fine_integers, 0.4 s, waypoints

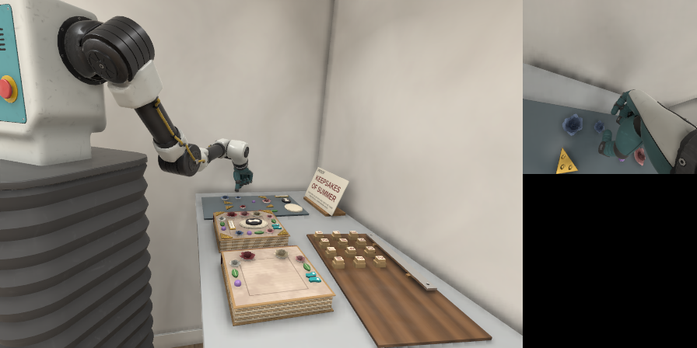R 643 -166 45, 0 1 -100, 98 19 0, 19, tips 17 23 106, 17 71 108, 7 44 74, -10 40 66, -22 39 60. Base. Camera -429 -637 398, 92 32 -23, 34 -94 5
64285,-16592,4535,-19994,-24203,-94,1907,1667,2322,10624,1672,7092,10786,658,4366,7428,-1001,4003,6637,-2155,3878,5983,0,0,0

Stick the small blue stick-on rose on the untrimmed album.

64227,-16696,3129,-20032,-24204,-44,1942,1662,2315,10625,1619,7117,10734,650,4372,7377,-1003,4004,6641,-2128,3880,6001,-16,-10,0
